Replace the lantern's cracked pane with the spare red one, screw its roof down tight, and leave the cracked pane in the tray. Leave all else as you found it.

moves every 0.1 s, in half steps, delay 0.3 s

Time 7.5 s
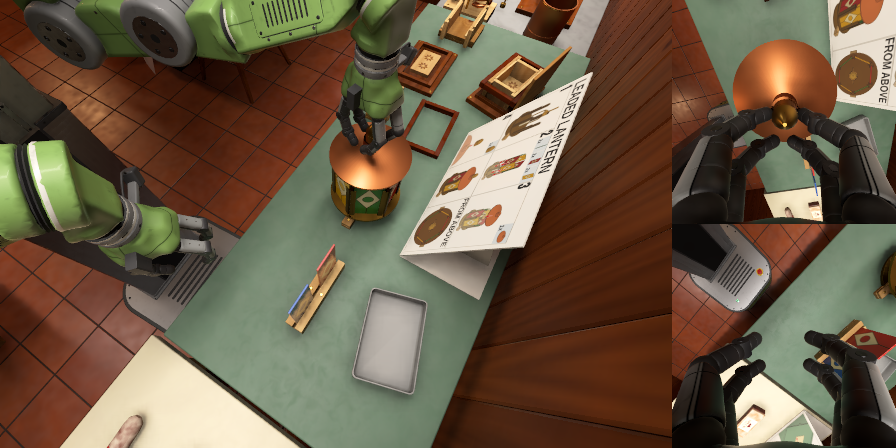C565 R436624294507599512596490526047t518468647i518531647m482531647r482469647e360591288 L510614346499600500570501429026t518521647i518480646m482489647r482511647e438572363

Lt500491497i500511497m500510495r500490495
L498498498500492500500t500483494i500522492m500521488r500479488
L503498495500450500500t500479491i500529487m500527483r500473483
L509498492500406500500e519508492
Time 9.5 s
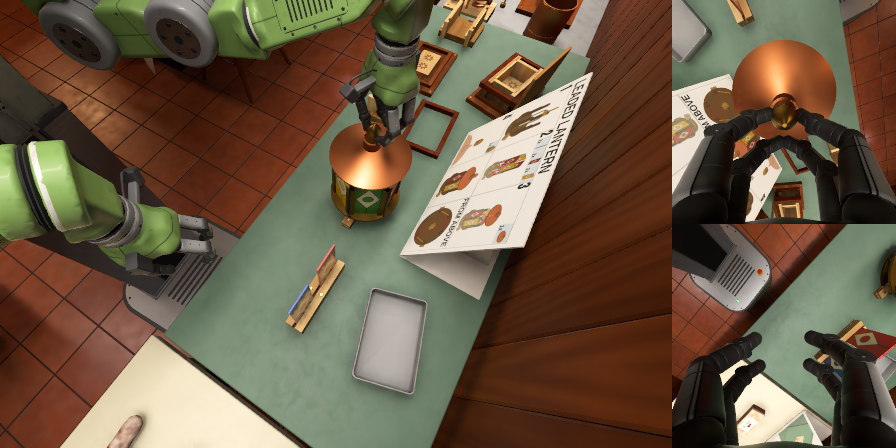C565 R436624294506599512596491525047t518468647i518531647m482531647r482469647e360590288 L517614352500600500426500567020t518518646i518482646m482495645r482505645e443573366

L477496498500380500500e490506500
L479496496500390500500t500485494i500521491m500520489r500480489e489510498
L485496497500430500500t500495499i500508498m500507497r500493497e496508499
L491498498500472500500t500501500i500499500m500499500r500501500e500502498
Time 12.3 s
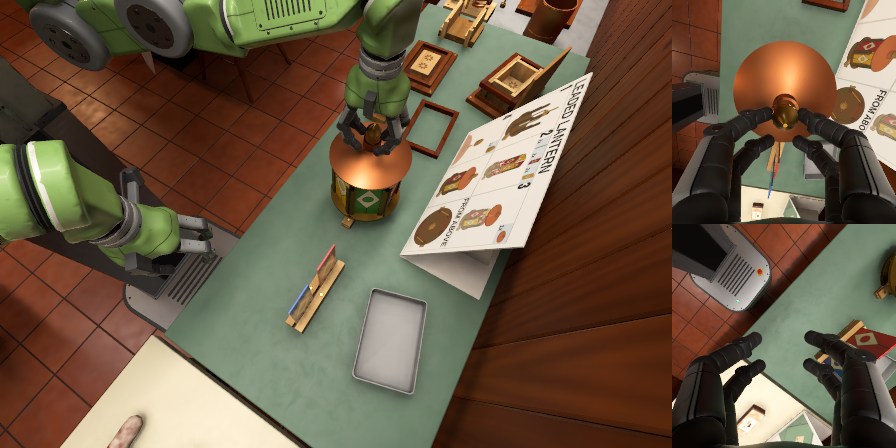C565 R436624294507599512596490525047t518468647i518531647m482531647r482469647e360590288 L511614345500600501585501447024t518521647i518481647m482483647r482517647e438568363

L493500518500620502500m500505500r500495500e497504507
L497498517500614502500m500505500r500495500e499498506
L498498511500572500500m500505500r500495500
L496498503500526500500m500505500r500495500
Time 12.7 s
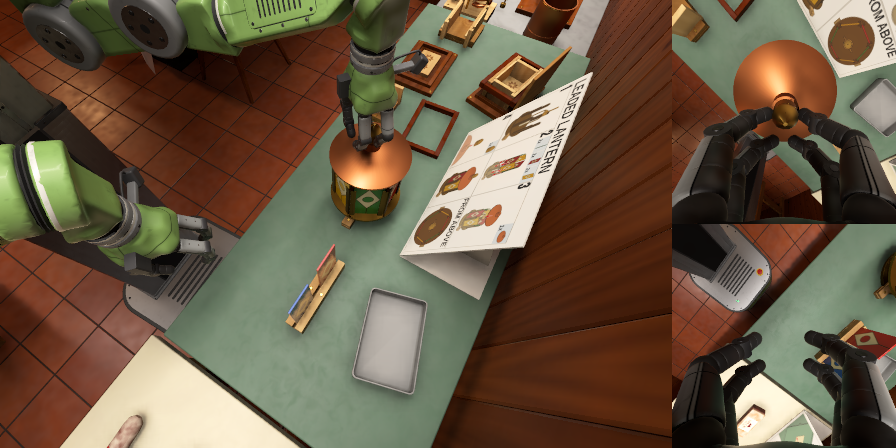C565 R435624294507599512596490526047t518468647i518531647m482531647r482469647e360590288 L509614348500600500513500401026t518522647i518480647m482488647r482511647e436569365

Lt500496499i500505499m500505498r500495498
L496498499500500500500t500488496i500516494m500515492r500485492
L498498498500492500500t500485495i500522492m500519489r500481489
L499498492500450500500
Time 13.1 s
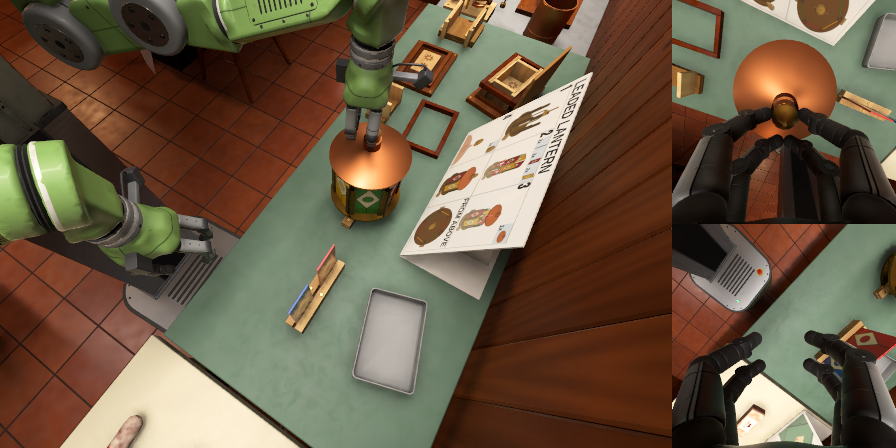C565 R436624294507599512596490525047t518468647i518531647m482531647r482469647e360590288 L509614350500600501481500402026t518522647i518480646m482493647r482507647e436569366

L499498484500406498500t500486495i500522492m500519490r500481490
L501498482500384498500t500484494i500523491m500521489r500479489
L505498483500380500500t500482493i500526489m500523487r500477487e513512492
L509498484500378500500t500480491i500528486m500526484r500474484e515502491
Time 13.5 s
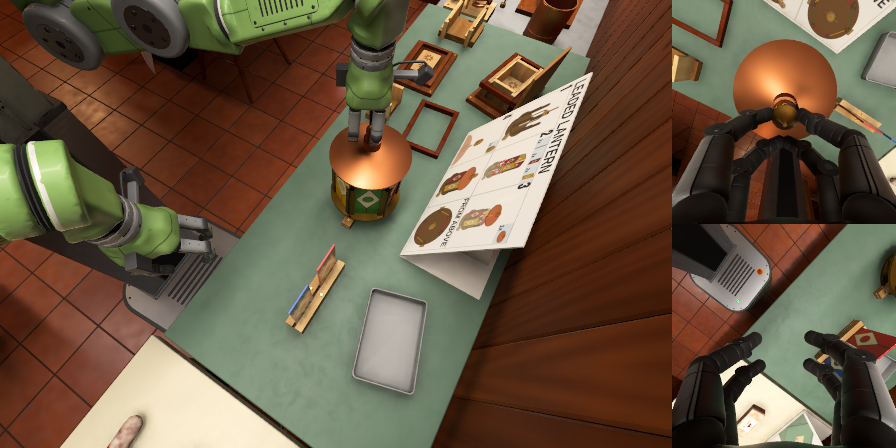C565 R435624294507599512596490525047t518468647i518531647m482531647r482469647e360590288 L509614348500600500516500401022t518519646i518482646m482495645r482505645e436571365

L512498488500380500500e515500493
Re502498500 L513498493500380500500i500529486e519502492
L516498497500380500500e517500495
L516498501502378498500
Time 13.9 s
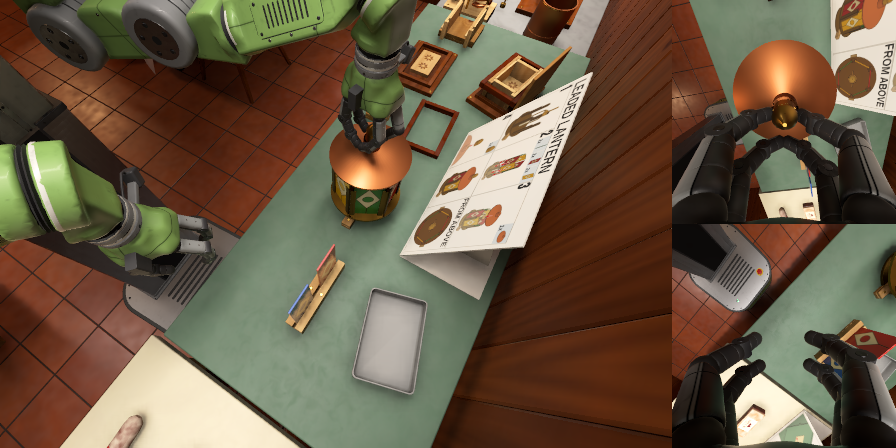C565 R436624294507599512596490526047t518468647i518531647m482531647r482469647e360591288 L511614345500600500587501450021t518519646i518482646m482495645r482505645e439572363

L515498505502378498500e516504499
L512498510500378498500e513498502
L510498512500378500500e511496504
Re502498500 L507498515500378500500e513502504
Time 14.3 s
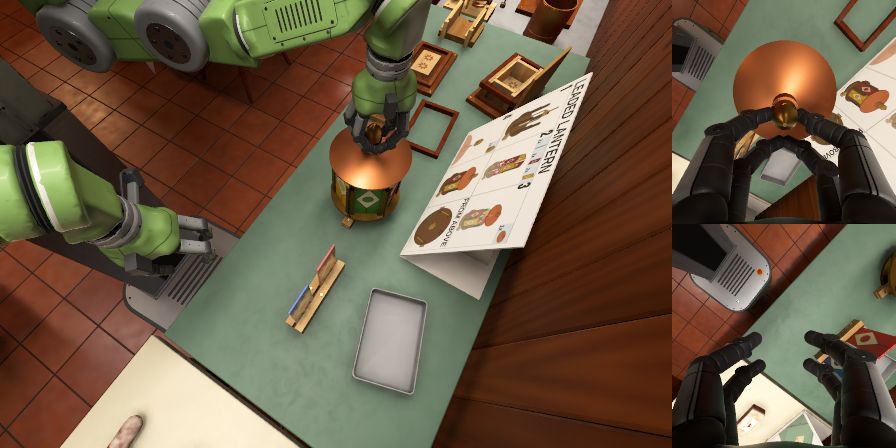C565 R436624294507599512596490525047t518468647i518531647m482531647r482469647e360590288 L515614344500600501593500536021t518519646i518482646m482495645r482505645e443573362

Re502496500 L503496518500378500500e509504504
L499496518500380498500e501500508
L495498519502380498500e497498507
L491498518502380500500e495498507
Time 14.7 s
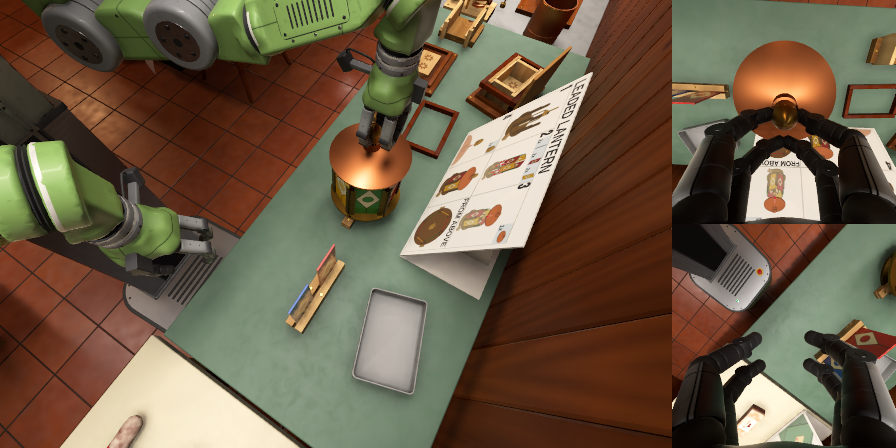C565 R436624294506599512596491526047t518468647i518531647m482531647r482469647e359590288 L518614347499600500530500595021t518519646i518482646m482495645r482505645e445573363

L487498517500380500500e495502507
L485498515500380500500e491502508
L480498512500378500500e491502506
L477498508500378500500e487500505
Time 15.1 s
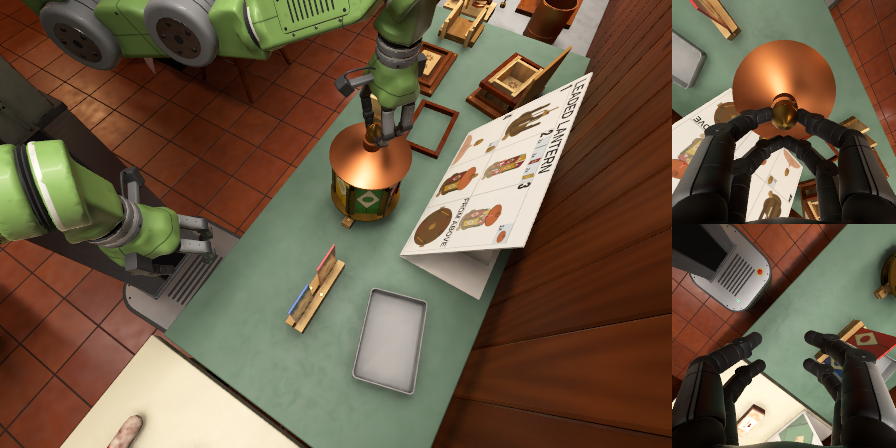C565 R436624294507599512596490526047t518468647i518531647m482531647r482469647e359590288 L518614351500600500445500583021t518519646i518482646m482495645r482505645e444573365

L476496504500380500500e486500503
L477498498500380500500e488506500
L479498496500388500500t501486495i499522491m500520489r500480489e491512498
L485496497500426500500t500495499i500508498m500507497r500493497
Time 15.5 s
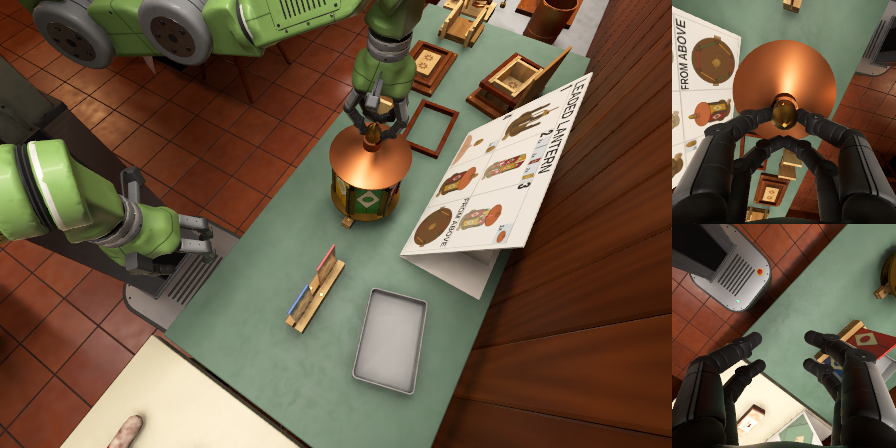C565 R436624294506599512596491525047t518468647i518531647m482531647r482469647e359589288 L514614353500600500400500509021t518518646i518482646m482495645r482505645e441573366

L491498498t500501500i500499500m500499500r500501500
Li500499500m500499500r500501500
L498498498500510500500t500501500i500499500m500499500r500501500
L504498501500550500500t500502500i500499500m500498500r500502500
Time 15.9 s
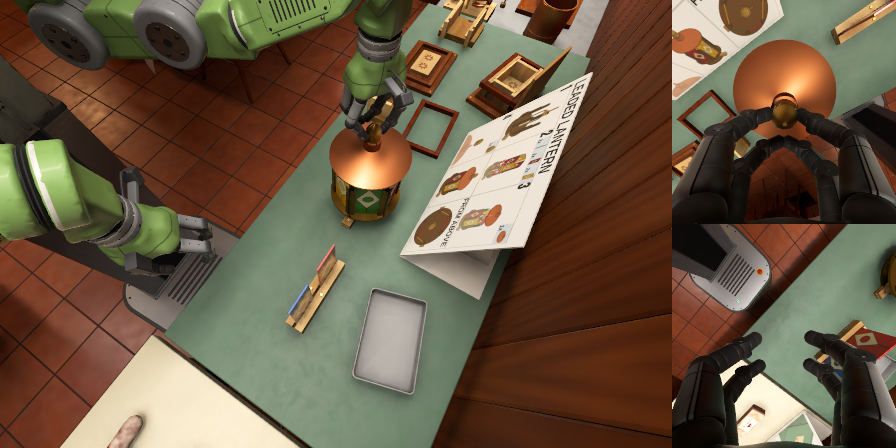C565 R436624294507599512596490526047t518468647i518531647m482531647r482469647e359590288 L512614353500600500410500456023t518520646i518481647m482494646r482506646e439575366

L511498502500596500500t500506500i500495500m500493500r500507500
L514498501500618500500t500507500i500493499m500485500r500515500
L516498497500620500500t500505500m500485500r500515500
L515498493500620500500t500501500i500498500
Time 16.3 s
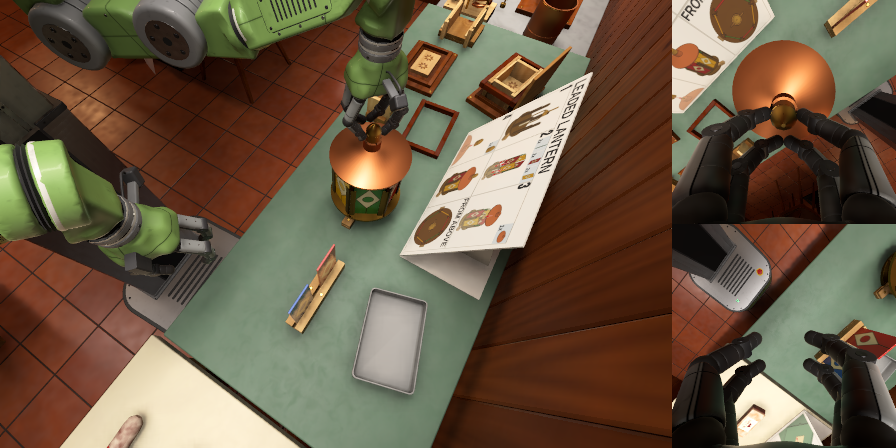C565 R435624294507599512596490525047t518468647i518531647m482531647r482469647e359590288 L513614353500600500400500491029t518522646i518478647m482491646r482509646e440574366

L512496490500620500500t500498500i500502500m500494500r500506500
L510498486500620500500
L505498483500622500500i500502500e511488492
L503496481500622500500e508498490
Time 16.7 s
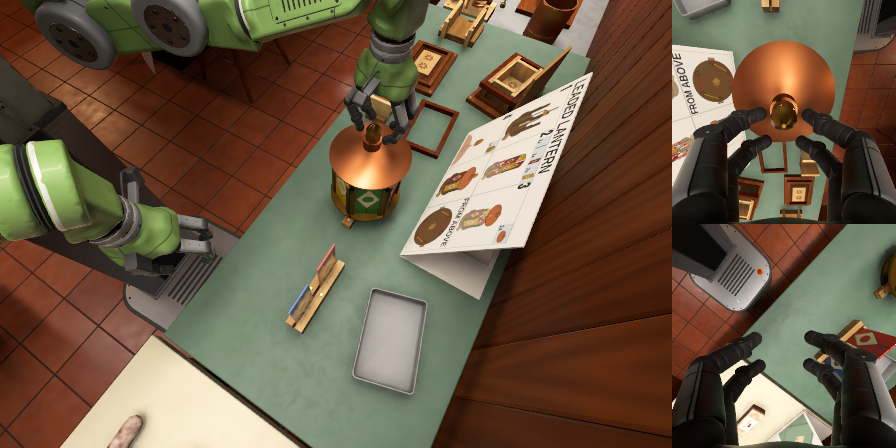C565 R436624294507599512596490525047t518468647i518531647m482531647r482469647e359590288 L517614352500600500430499571037t518526646i518473646m482476646r482523646e443568366

L498498480500620500500e504502491
L494498481500620500500e500502492
L489498484500620500500e497502493
L487498486500622500500e495502495
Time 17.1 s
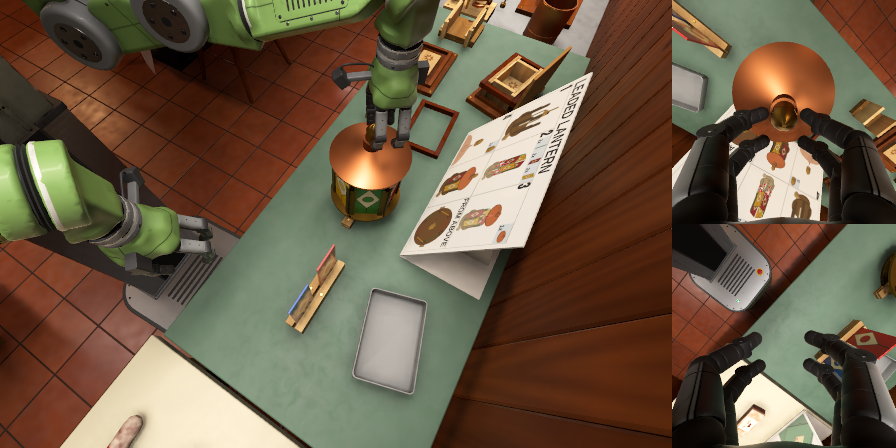C565 R436624294507599512596490526047t518468647i518531647m482531647r482469647e359590288 L518614348500600501512499599034t518525646i518475646m482475646r482525646e444567364

L483498487500620500500t500498500i500502500m500502500r500498500e491502496
L480498490500620500500t500496500i500504500m500504500r500496500e489504498
L479498494500620500500i500504500e488502500
L480498500500620502500t500496500i500504500m500504500r500496500e488502502
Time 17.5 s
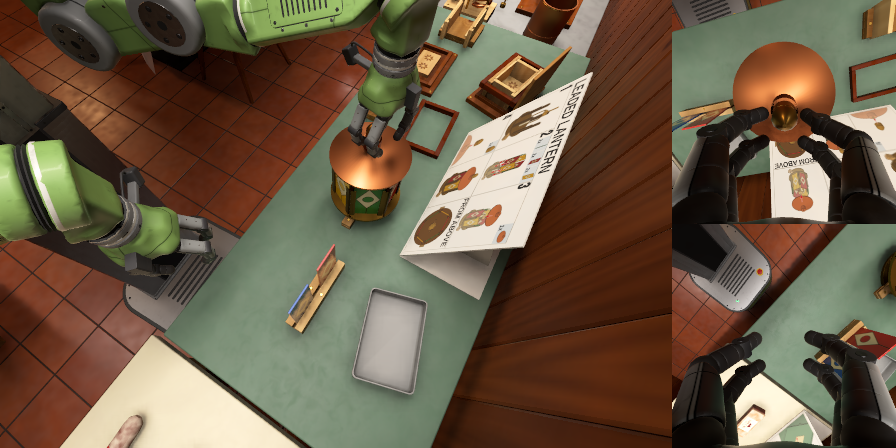C565 R435624294507599512596491526047t518468647i518531647m482531647r482469647e359590288 L516614345500600501585500553033t518525646i518475646m482475646r482525646e442567363

L480498504500622502500t500496500i500504500m500504500r500496500e488504502
L481500506500622500500t500501500i500504500e487508505
L481498510500620500500i500504500m500504500r500496500e487508507
L484498513500620502500i500499500m500504501r500496501e491504506
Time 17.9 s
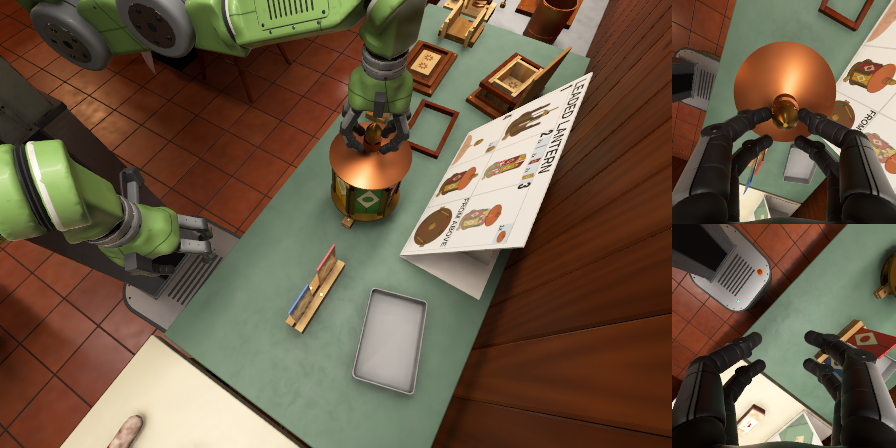C565 R436624294507599512596490525047t518468647i518531647m482531647r482469647e359590288 L512614345500600501594500467026t518521647i518480646m482480646r482520646e439568363

L489498516500620502500e495504507
L493498518500620500500m500504500r500496500e497504507
L497498517500612500500m500506500r500494500e497500507
L498498509500572500500m500506500r500494500
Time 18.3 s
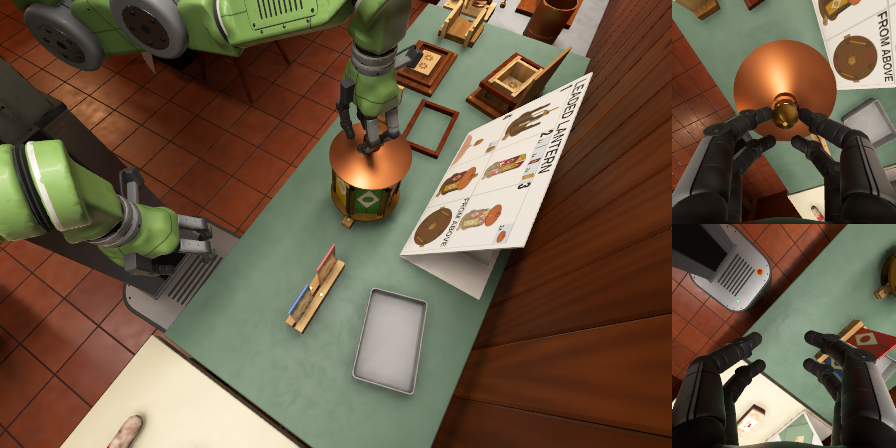C565 R435624294507599512596490526047t518468647i518531647m482531647r482469647e359590288 L509614347500600501534501406027t518523646i518480647m482484647r482516647e436569364

Lm500505500r500495500
L496500501500504500500m500506500r500494500
Lm500506500r500494500
Lt500493498i500511497m500510495r500490495
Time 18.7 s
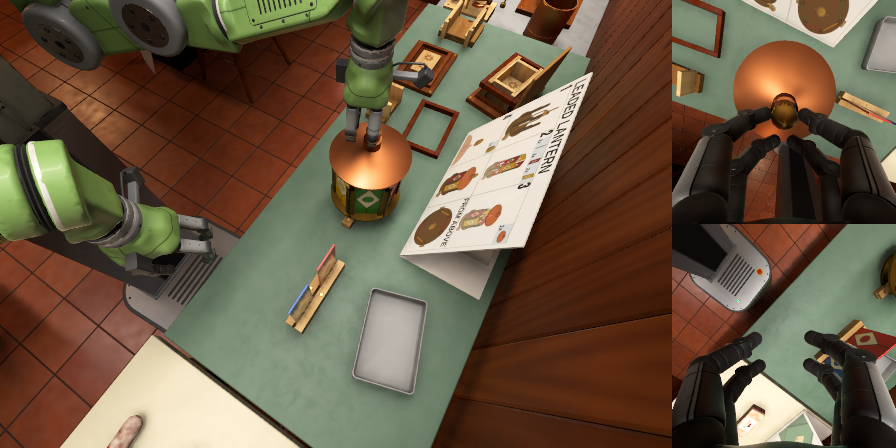C565 R436624294507599512596490525047t518468647i518531647m482531647r482469647e359590288 L509614350500600500480500402028t518523646i518479647m482490647r482510647e435569365

Lt500485495i500522492m500519489r500481489
Lt500480492i500530486m500526482r500474482
Lm500525484r500475484
L497496496500486500500t500481492i500529486m500526484r500474484
